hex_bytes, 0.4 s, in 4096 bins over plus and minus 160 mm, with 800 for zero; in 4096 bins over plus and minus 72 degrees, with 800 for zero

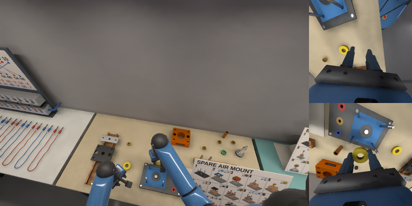R 23 809 301, 0 100 1, -94 1 -33, 44. L -180 844 213, 8 99 10, -61 12 -78, 36. Base. Camera 1765, 0 74 67, 100 0 0

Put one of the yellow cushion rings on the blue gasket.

A0F974961800800800A4B8008008008008008009E4800800800
